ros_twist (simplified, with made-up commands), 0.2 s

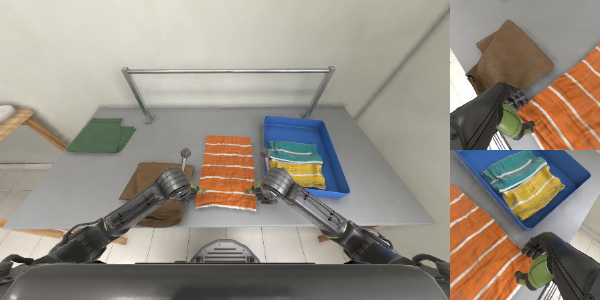R 339 -113 68, 13 55 -82, 22 -83 -52, 39, tips 15 20 124, 21 74 125, 4 74 125, -12 75 121, -28 77 109. L 339 110 68, 13 -55 -83, -22 -83 52, 39, tips 15 -20 124, 21 -74 125, 4 -74 125, -13 -75 122, -27 -77 109. Base. Head 0 52. Camera 96 0 653, 61 0 -79, 0 -100 0

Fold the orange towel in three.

right_twist: {linear: {x: 0.044, y: -0.036, z: 0.071}, angular: {x: -0.02, y: -0.06, z: 0.60}}
right_gripper: {position: 0.040}
right_thumb: {thumb_x: 0.000, thumb_y: 0.000, thumb_z: 0.000}
right_index: {index_x: 0.000, index_y: 0.000, index_z: 0.000}
right_middle: {middle_x: 0.000, middle_y: 0.000, middle_z: 0.000}
right_ring: {ring_x: 0.000, ring_y: 0.000, ring_z: 0.000}
right_little: {little_x: 0.000, little_y: 0.000, little_z: 0.000}
left_twist: {linear: {x: 0.040, y: 0.037, z: 0.073}, angular: {x: 0.07, y: -0.05, z: -0.62}}
left_gripper: {position: 0.039}
left_thumb: {thumb_x: 0.000, thumb_y: 0.000, thumb_z: 0.000}
left_index: {index_x: 0.000, index_y: 0.000, index_z: 0.000}
left_middle: {middle_x: 0.000, middle_y: 0.000, middle_z: 0.000}
left_ring: {ring_x: 0.000, ring_y: 0.000, ring_z: 0.000}
left_little: {little_x: 0.000, little_y: 0.000, little_z: 0.000}
cmd_vel: {linear: {x: 0.000, y: 0.000}, angular: {z: 0.00}}
head: {pan: 0.00, tilt: 0.00}
